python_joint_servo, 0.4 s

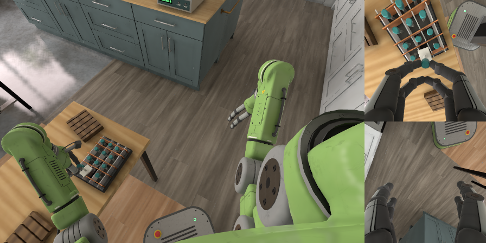R joints 36 -26 79 63 112 158 -3, 384 -414 973, 0 0 -100, 19 98 0, 126, tips 18 -74 147, 18 74 147, -18 74 147, -18 -74 147. L joints 17 -8 37 90 105 165 103, 438 310 910, 0 0 -100, -96 -28 0, 12, tips 19 14 147, 18 -14 147, -18 -6 143, -18 5 143. Torso joints 759. Base. Camera 98 -23 1592, 51 -17 -84, -32 -95 0
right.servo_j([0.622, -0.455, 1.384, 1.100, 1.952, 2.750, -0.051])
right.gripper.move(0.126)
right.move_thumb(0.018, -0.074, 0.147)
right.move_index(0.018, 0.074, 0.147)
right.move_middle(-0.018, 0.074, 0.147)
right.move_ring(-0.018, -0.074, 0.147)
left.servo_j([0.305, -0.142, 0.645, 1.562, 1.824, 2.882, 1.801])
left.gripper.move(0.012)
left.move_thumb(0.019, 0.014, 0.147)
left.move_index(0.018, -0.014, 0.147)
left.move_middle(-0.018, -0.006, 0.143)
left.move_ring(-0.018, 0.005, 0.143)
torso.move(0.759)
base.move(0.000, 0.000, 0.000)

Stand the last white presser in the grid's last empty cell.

left.servo_j([0.289, -0.076, 0.521, 1.610, 1.858, 2.845, 1.929])
left.gripper.move(0.000)
left.move_thumb(0.019, 0.000, 0.141)
left.move_index(0.018, 0.007, 0.138)
left.move_middle(-0.018, 0.004, 0.138)
left.move_ring(-0.018, -0.005, 0.138)
